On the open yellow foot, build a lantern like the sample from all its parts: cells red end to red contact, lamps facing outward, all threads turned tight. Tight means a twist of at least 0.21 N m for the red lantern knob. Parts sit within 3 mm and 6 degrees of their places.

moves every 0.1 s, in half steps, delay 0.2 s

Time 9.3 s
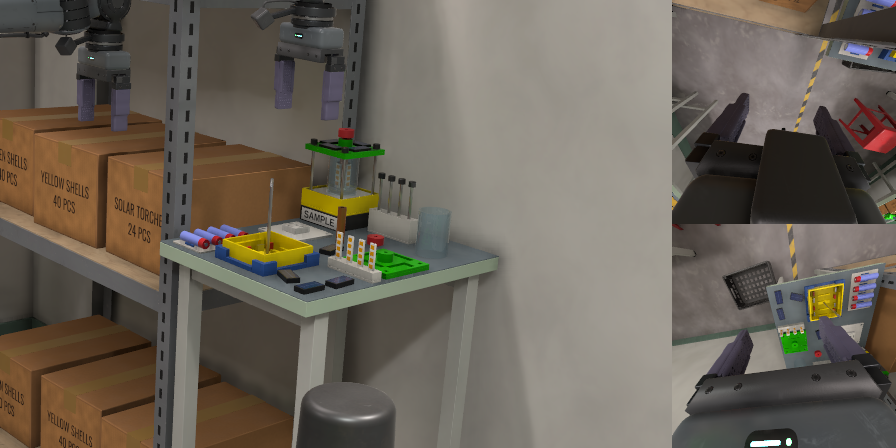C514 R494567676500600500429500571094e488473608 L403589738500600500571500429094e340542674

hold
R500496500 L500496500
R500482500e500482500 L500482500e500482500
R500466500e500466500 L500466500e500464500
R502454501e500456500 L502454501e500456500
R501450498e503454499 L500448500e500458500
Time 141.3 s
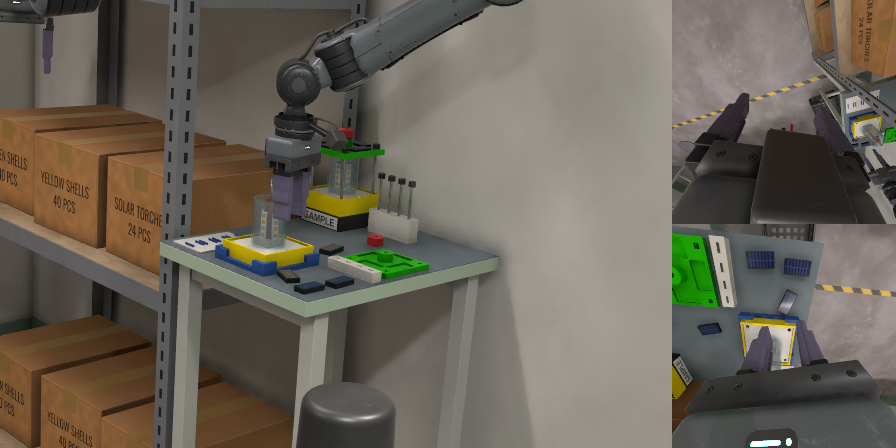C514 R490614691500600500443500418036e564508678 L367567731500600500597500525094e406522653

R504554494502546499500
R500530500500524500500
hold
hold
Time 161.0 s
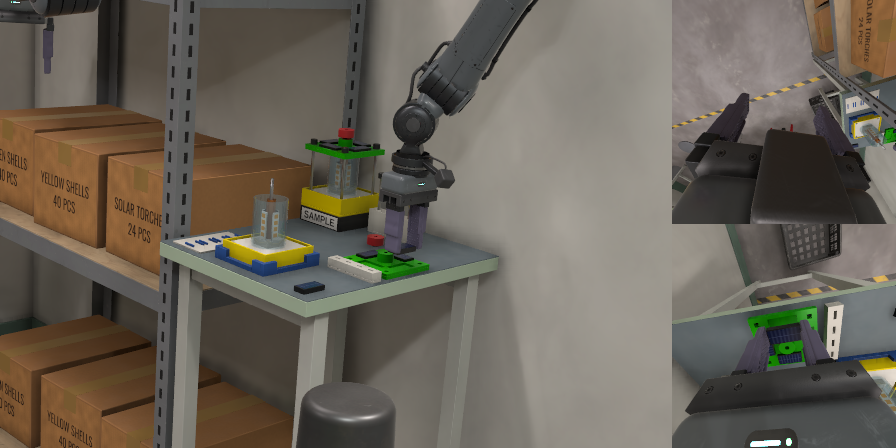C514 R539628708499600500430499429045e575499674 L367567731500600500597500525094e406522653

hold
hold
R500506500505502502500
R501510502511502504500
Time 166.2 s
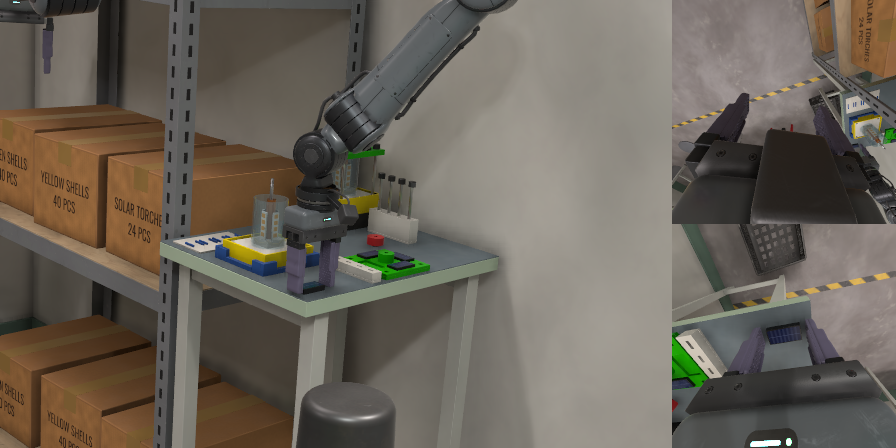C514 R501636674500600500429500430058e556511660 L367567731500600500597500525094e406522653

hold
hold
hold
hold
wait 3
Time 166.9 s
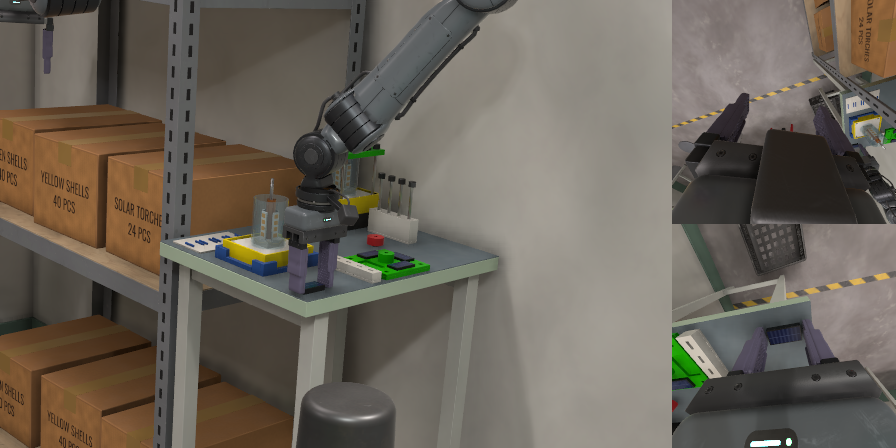C514 R501636674500600500429500430046e556511660 L367567731500600500597500525094e406522653

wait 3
R506474508500518500500
R514450520500538500500
R530444539500560500500e532470469
R541450558500576500500
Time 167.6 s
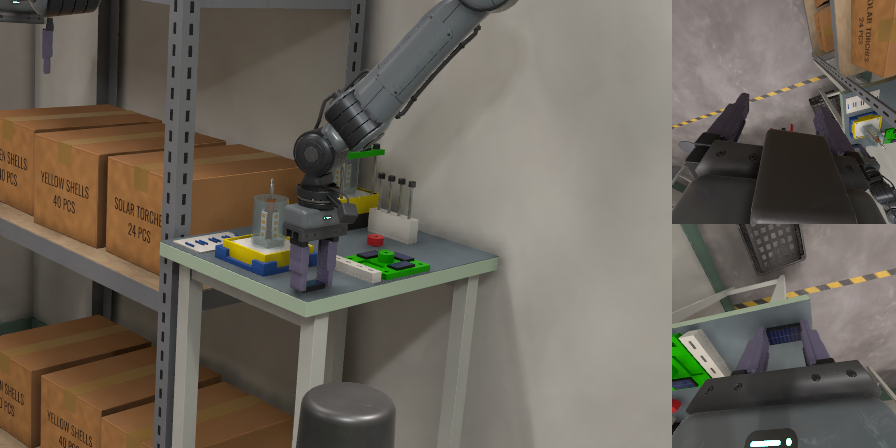C514 R501634675500600500425500434045e557509659 L367567731500600500597500525094e406522653

R549462570500582500500
R551474573500584500500
R552486575500584500500
R553496574500584500500
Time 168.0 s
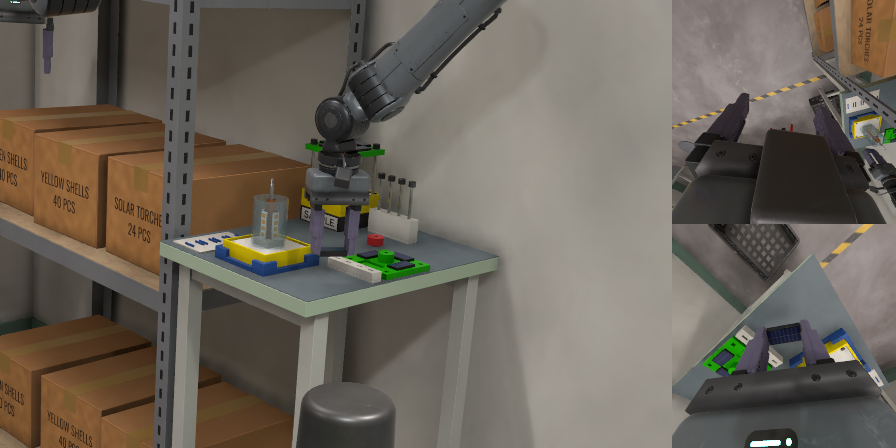C514 R510623687500600500402500482045e562503650 L367567731500600500597500525094e406522653

R551512569502584499500
R544526559501578497500
R525534539499558498500e451530514
R512536521500536500500
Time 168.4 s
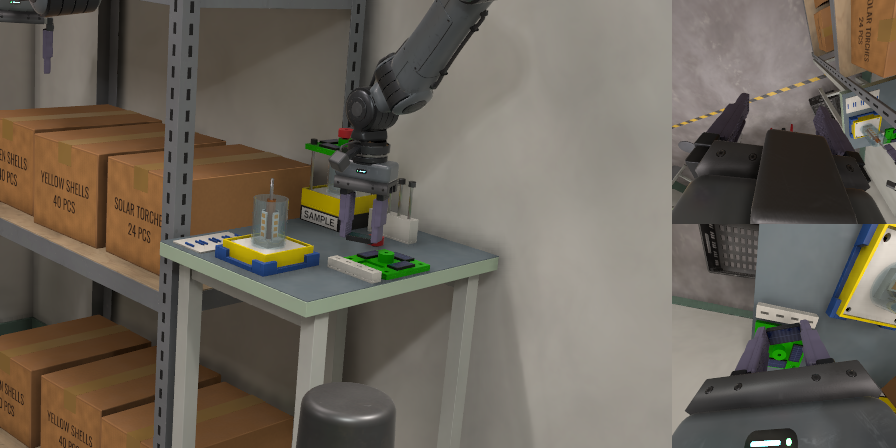C514 R521622702499600500411499545045e551507643 L367567731500600500597500525094e406522653

R506522508502518499500
hold
R500500500500500500500
hold
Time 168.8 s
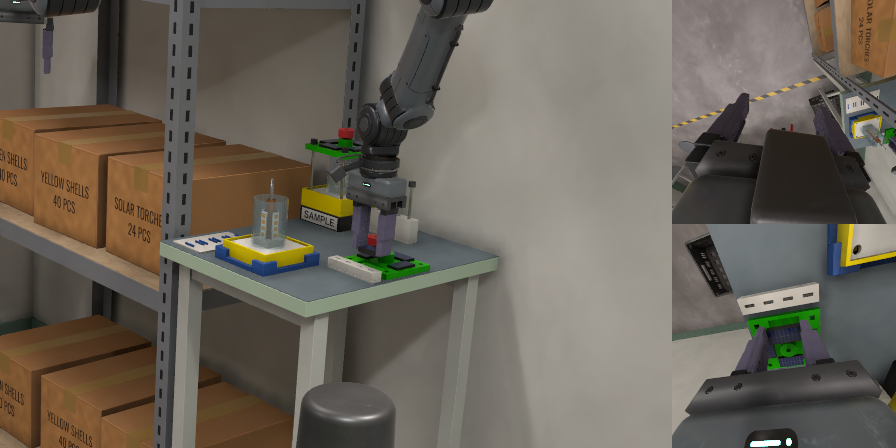C514 R525629708500600500430500571045e543512646 L367567731500600500597500525094e406522653

hold
hold
R498506501505500497500
R499510503512502497500
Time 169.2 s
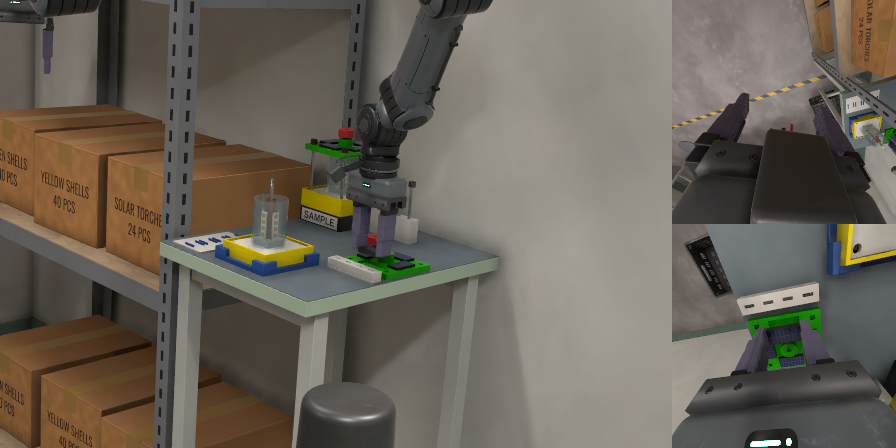C514 R525629708500600500430500571045e543512646 L367567731500600500597500525094e406522653

R498510501513502496500
R500510500512500497500
R500510500510500497500
R501510502509500496500
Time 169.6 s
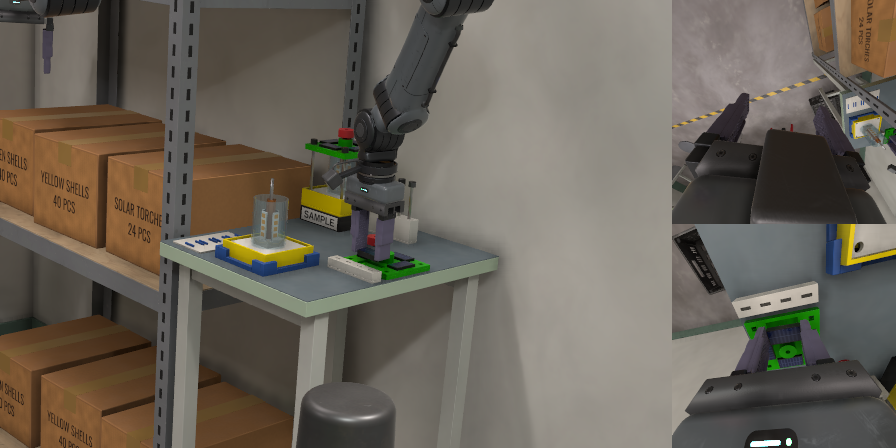C514 R525631708502600507430497572045e544511645 L367567731500600500597500525094e406522653

R500510500
R499508498502500499500
R500506496
R501504493498500501500
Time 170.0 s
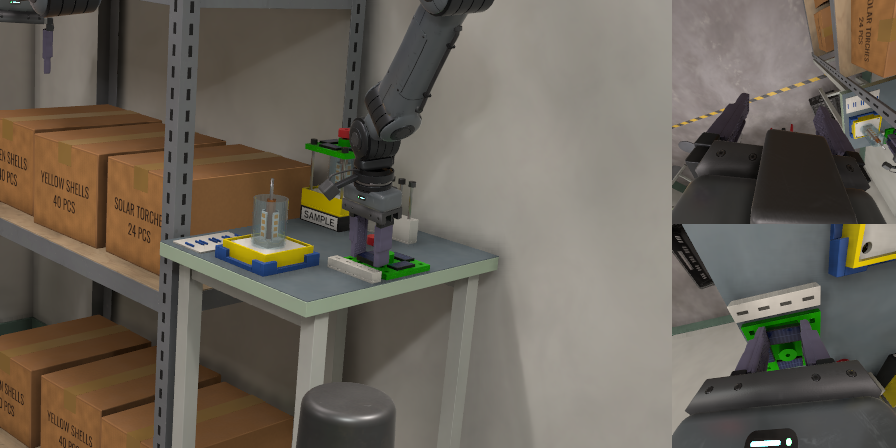C514 R525633709505599513430494571045e544511645 L367567731500600500597500525094e406522653

R499502494491500504500
R500504496483500506500
R501504502483500506500
R501504502487500504500
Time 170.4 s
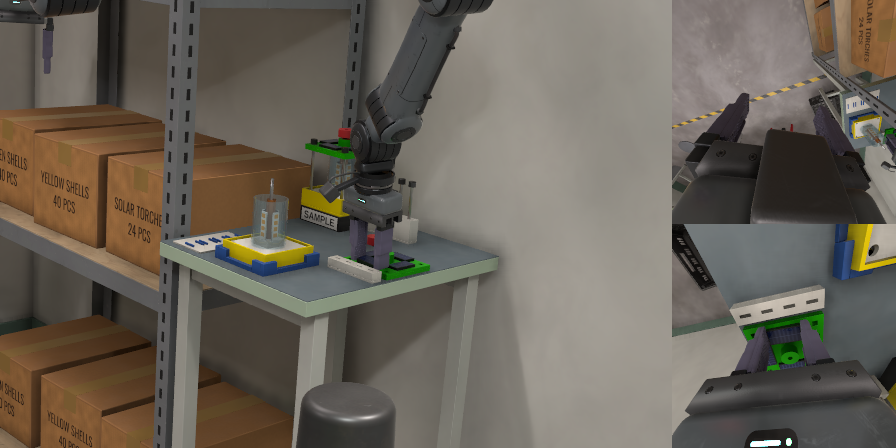C514 R525634707503599510430495572045e543511645 L367567731500600500597500525094e406522653

hold
R500502500498500501500
hold
hold
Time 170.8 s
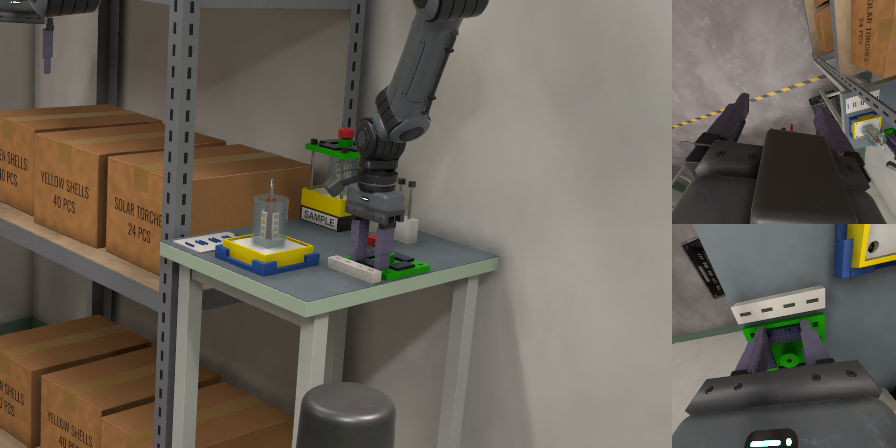C514 R525635708500600500430500572045e542513649 L367567731500600500597500525094e406522653

R500500500500500500510
R500500500500500500505
hold
hold
hold
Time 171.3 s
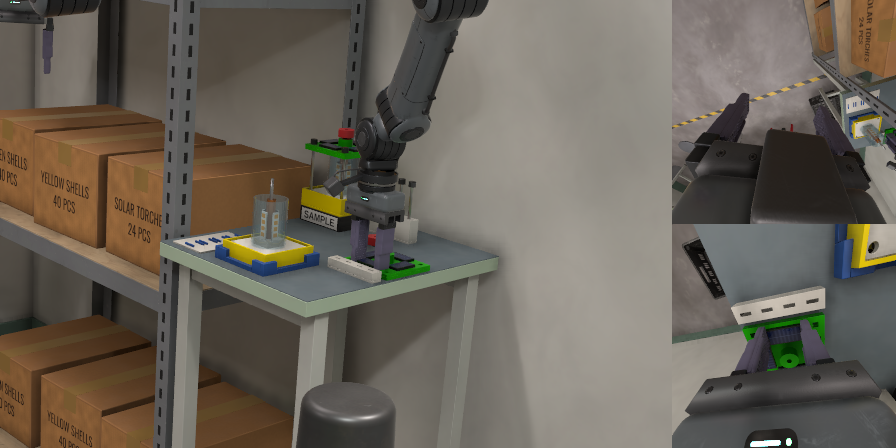C514 R525635708500600500430500572049e542513649 L367567731500600500597500525094e406522653

hold
hold
hold
R504482505
R509464509
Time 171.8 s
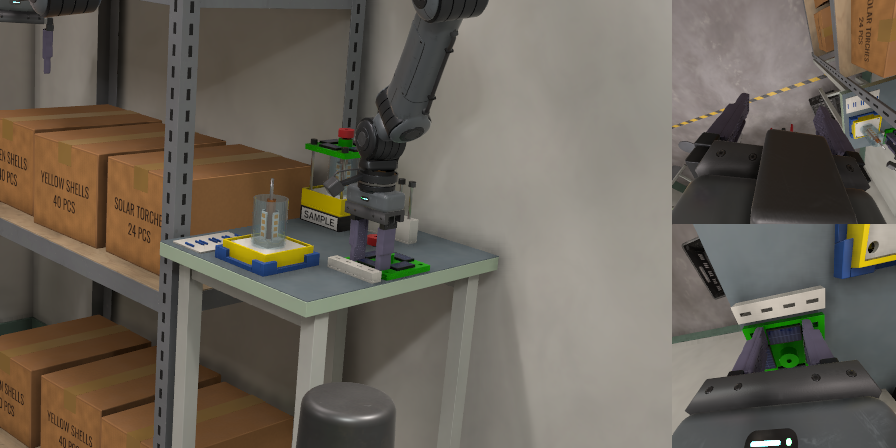C514 R525635708500600500430500572050e542513649 L367567731500600500597500525094e406522653

R523460520
R530466530500498500496
R530478530e514498511
R519492522
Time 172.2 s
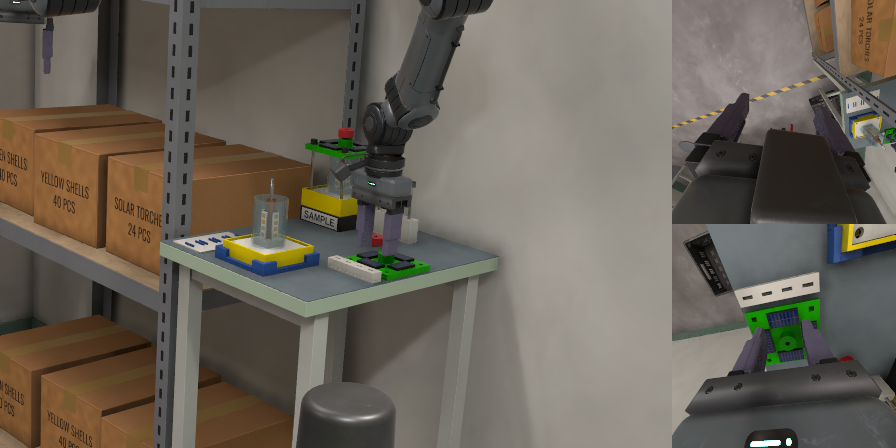C514 R529628711500600500430500572050e543512646 L367567731500600500597500525094e406522653

R511500510
hold
hold
hold
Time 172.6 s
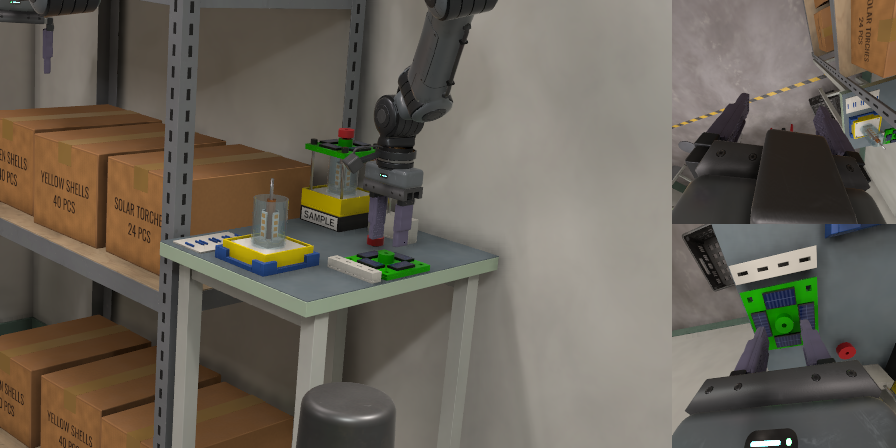C514 R532626714500600500430500571046e545512649 L367567731500600500597500525094e406522653

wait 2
R500518500
R500534500
R498534501
R500526500
R499514498
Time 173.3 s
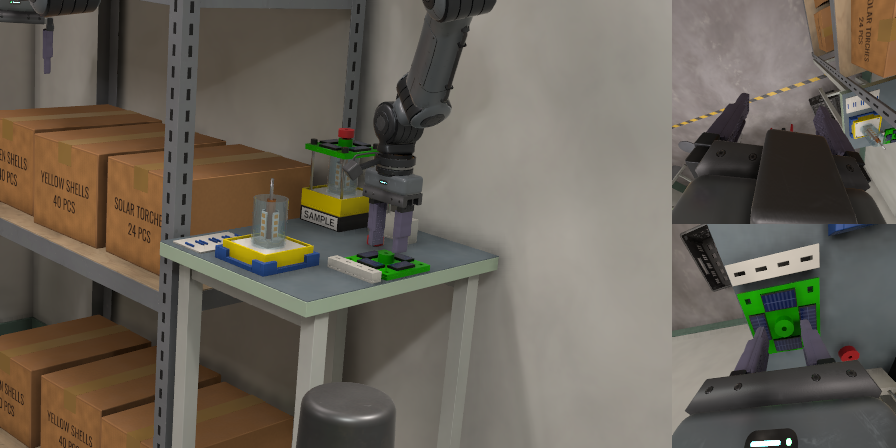C514 R532630715500600500430500571046e545513651 L367567731500600500597500525094e406522653

R499504498
hold
R501500502500500500473
hold
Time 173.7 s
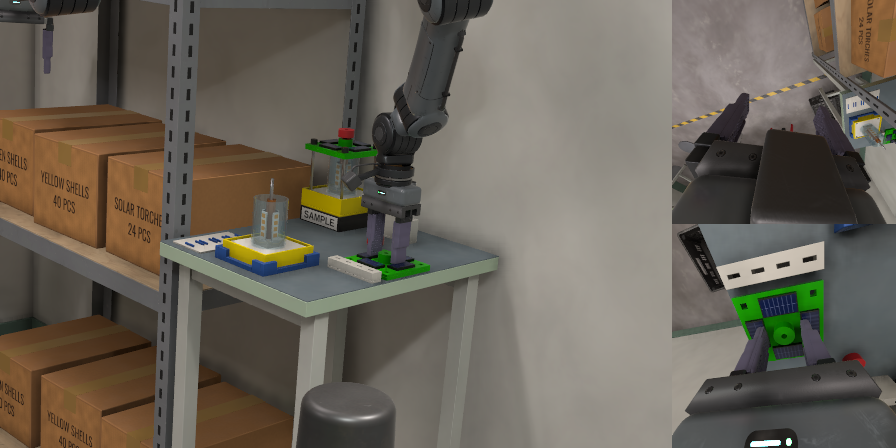C514 R532633715500600500430500571046e544514653 L367567731500600500597500525094e406522653

hold
hold
hold
hold
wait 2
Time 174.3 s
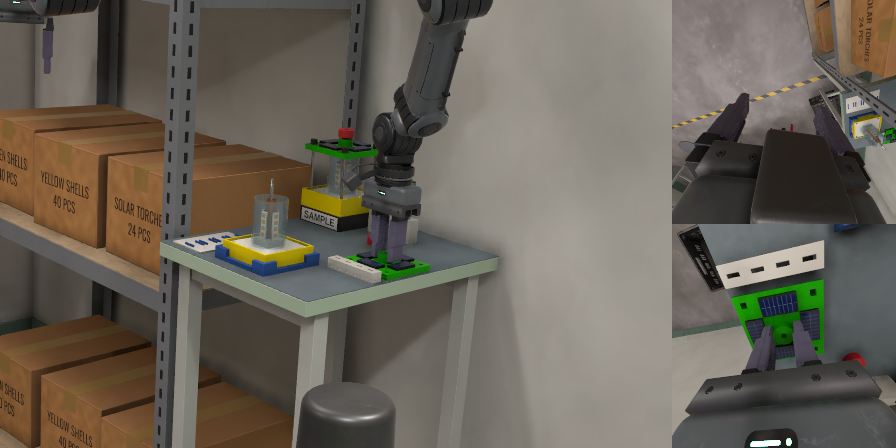C514 R532633715500600500430500571028e544514653 L367567731500600500597500525094e406522653

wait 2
R495470498500508500500
R488436499500520500500
R476414496500532500500
R461406497500542500500
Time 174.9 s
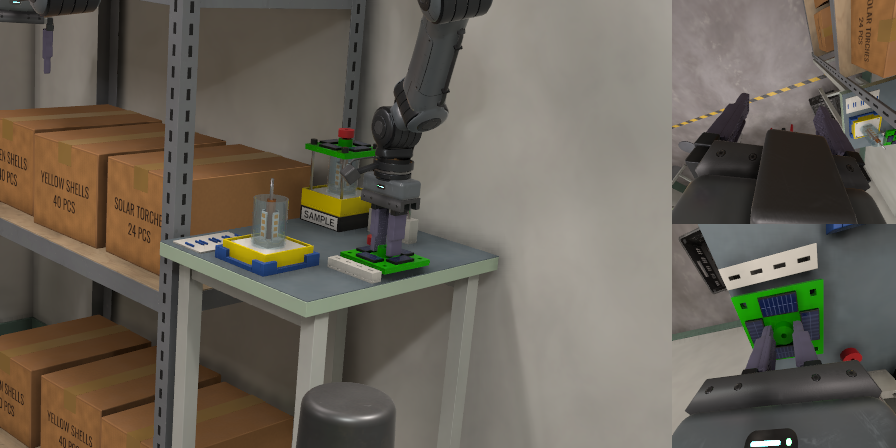C514 R531629715500600500433500574027e543513651 L367567731500600500597500525094e406522653

R447408497500546500500e448486443
R440412496500550500500e450486451
R432418493500554500500
R423426493500558500500
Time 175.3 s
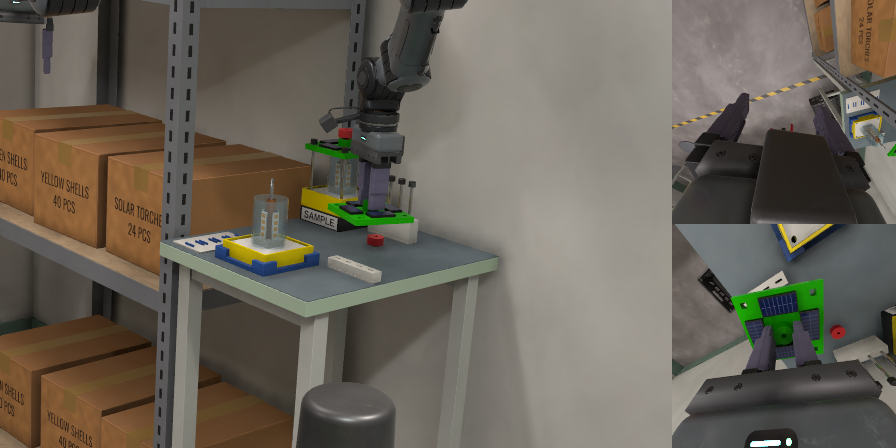C514 R522608714500600500460500592027e535510638 L367567731500600500597500525094e406522653

R418432495500560500500
R414438497500564500500
R408450493500570500500
R405466492500574500500
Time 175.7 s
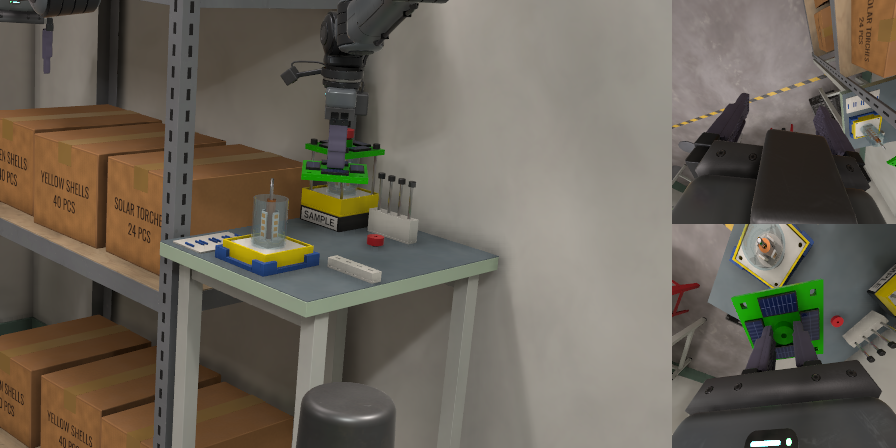C514 R505592712500600500505500600027e530507631 L367567731500600500597500525094e406522653

R413496491500572500500
R428526493498566501500
R454544496499548503500e455518508
R479546497501528502500e455506486
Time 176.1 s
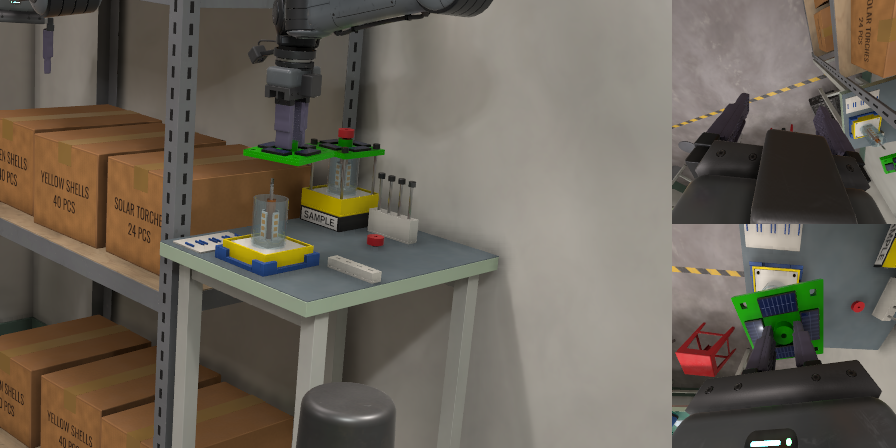C514 R486588711501600500556499583027e543511645 L367567731500600500597500525094e406522653

R497530499
R499510498500502500500
hold
hold
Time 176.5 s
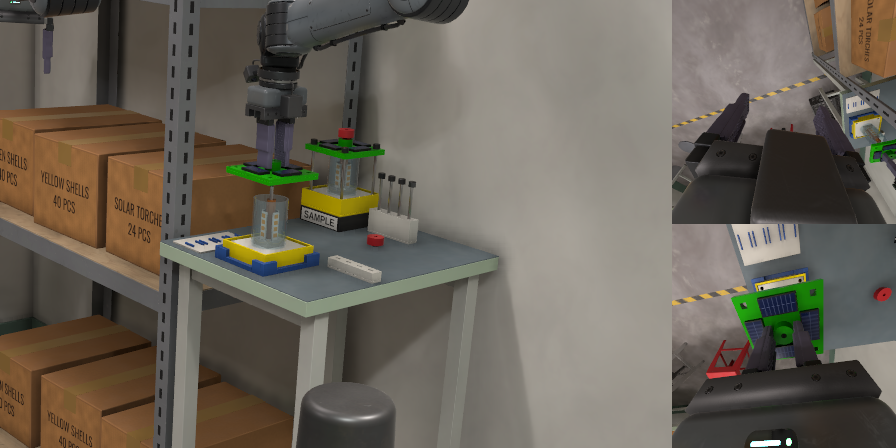C514 R481596710500600500571500571027e534514645 L367567731500600500597500525094e406522653

hold
R500500500
R500502500
R500506500
R500508500
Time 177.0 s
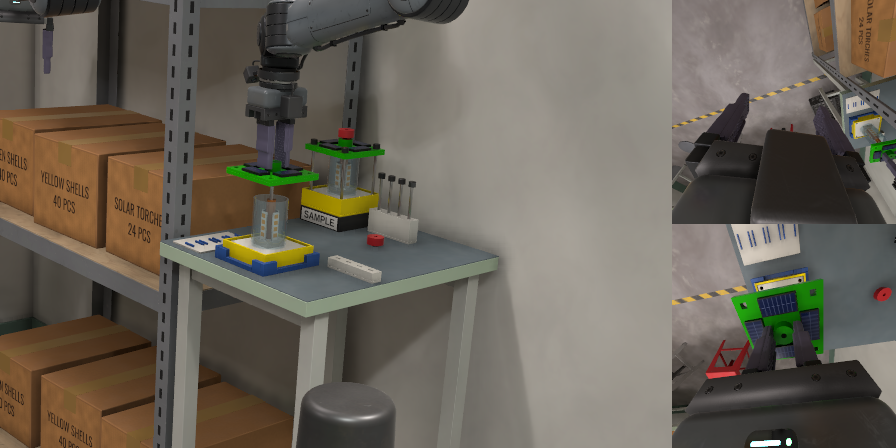C514 R481596710500600500571500571027e534514645 L367567731500600500597500525094e406522653

hold
hold
hold
hold
R501520502
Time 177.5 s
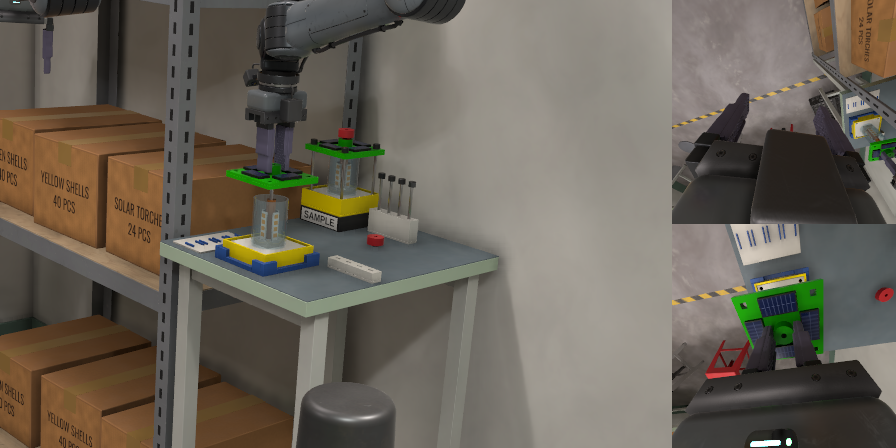C514 R481597710500600500571500571027e533514645 L367567731500600500597500525094e406522653

R501538502
R497536499
R500526500500500500515
R501514502
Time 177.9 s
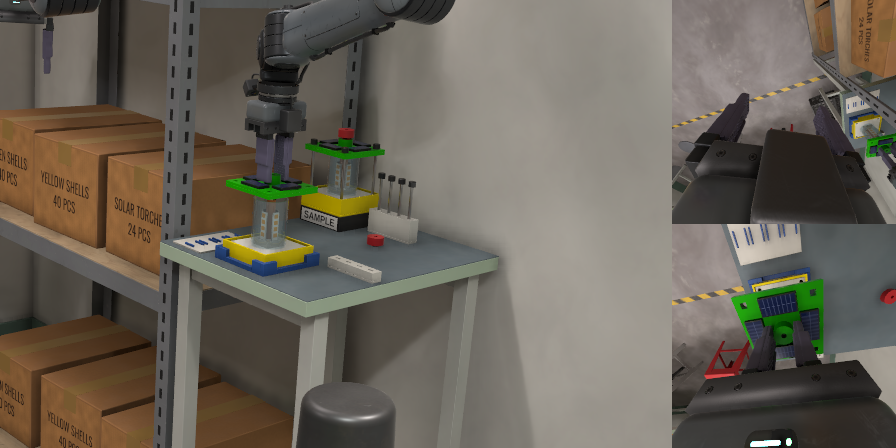C514 R481603710500600500571500571027e529514643 L367567731500600500597500525094e406522653

hold
hold
hold
hold
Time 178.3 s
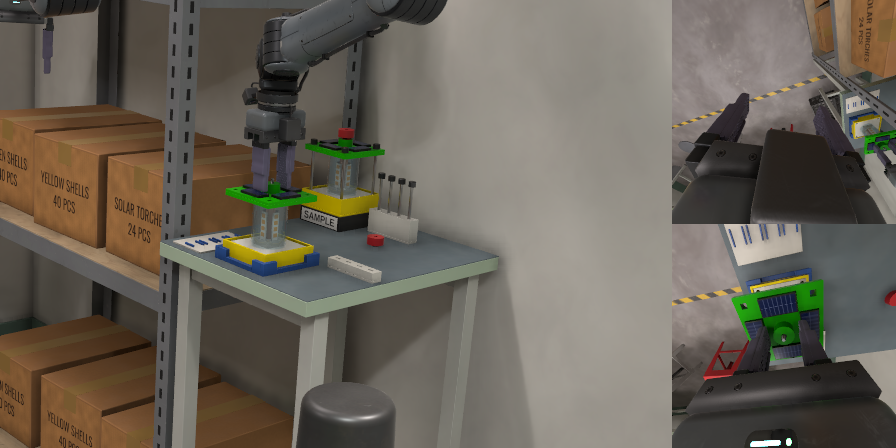C514 R481605710500600500571500571042e527515643 L367567731500600500597500525094e406522653

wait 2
R503474501
R508446507
R526438525
R542444546500500500482
R555462563
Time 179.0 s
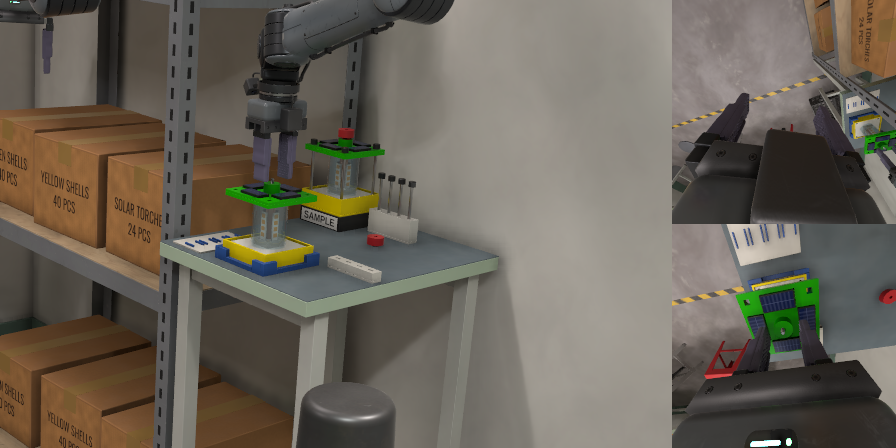C514 R482599711500600500571500571042e530514643 L367567731500600500597500525094e406522653

R562480570
R567494574
R569502573
R568508572
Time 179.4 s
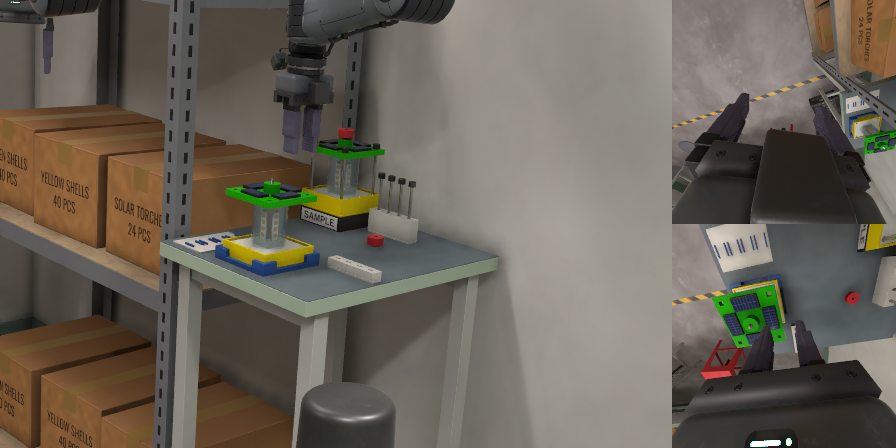C514 R494591724500600500571500571025e528515644 L367567731500600500597500525094e406522653

R568512572
R566516573
R566520573
R566522573
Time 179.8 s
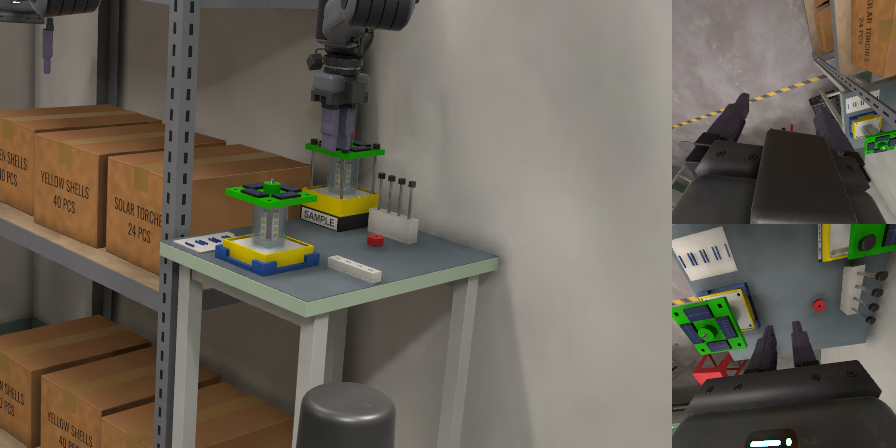C514 R509592740500600499571501571024e516519652 L367567731500600500597500525094e406522653

R565524571
R565526571e508508576
R561528566
R549524552
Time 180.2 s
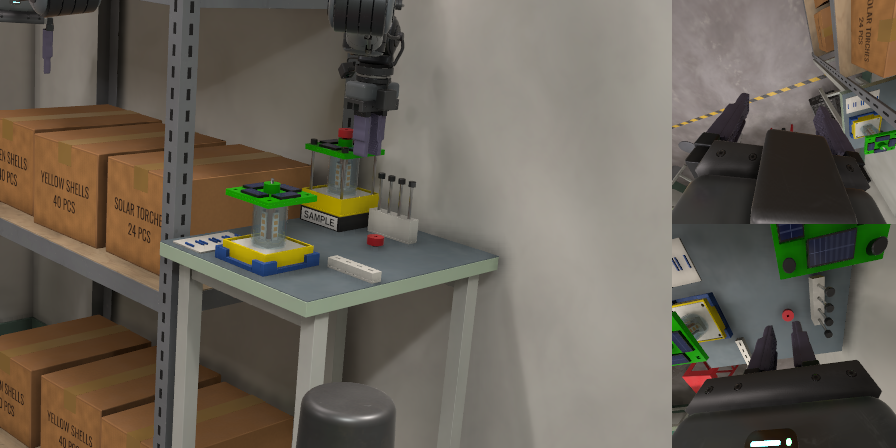C514 R523597756500600500571501571024e512522669 L367567731500600500597500525094e406522653

R531518536
R515512517
hold
hold
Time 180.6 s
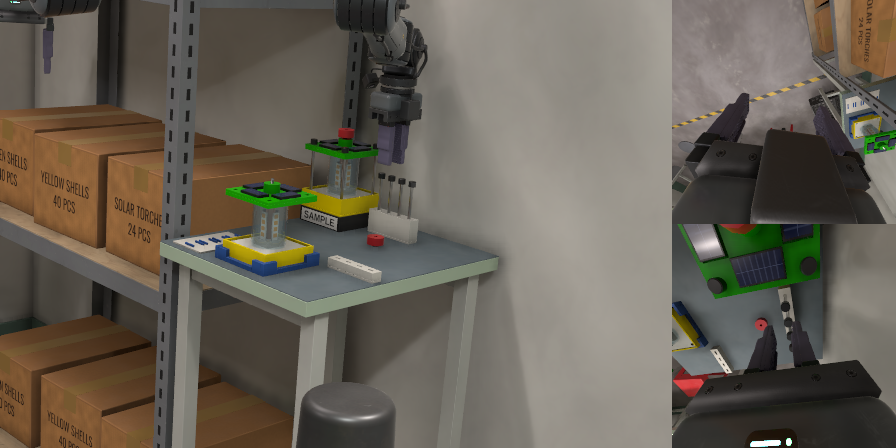C514 R534603768500600499571501571024e515523683 L367567731500600500597500525094e406522653

hold
R500516500
R501530497
R499530498
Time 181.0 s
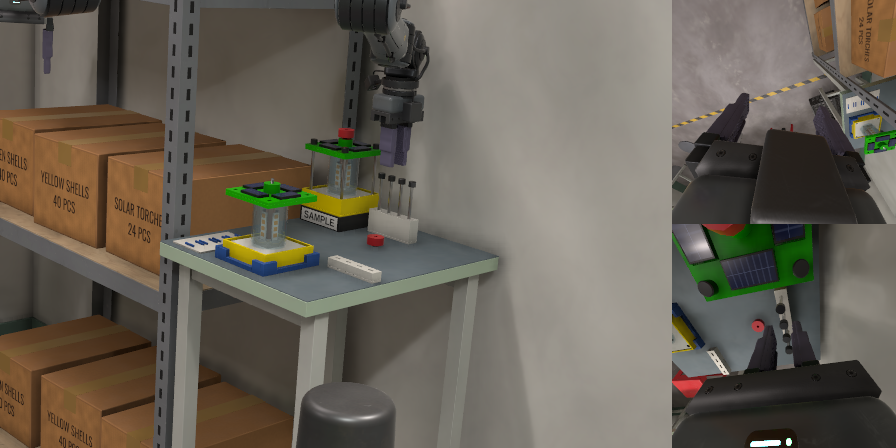C514 R535603768500600500571500571024e515523684 L367567731500600500597500525094e406522653

R500524500
R500514500
hold
hold
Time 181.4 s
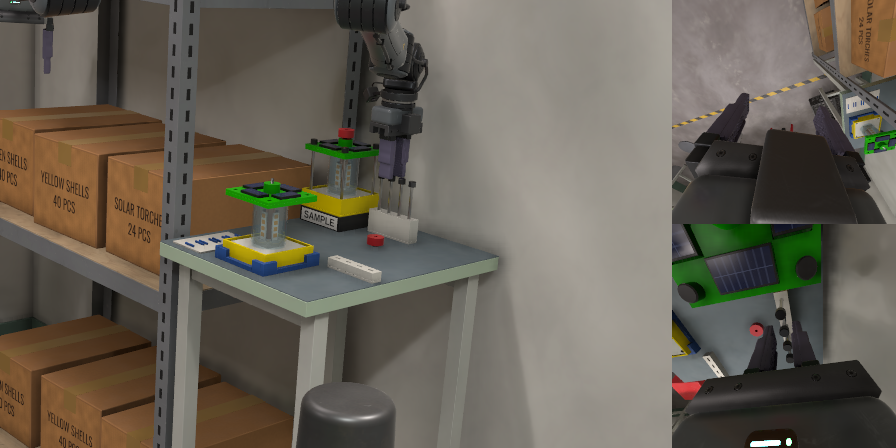C514 R535609768500600500571500571024e515523686 L367567731500600500597500525094e406522653

R500500500500500500476
hold
hold
hold
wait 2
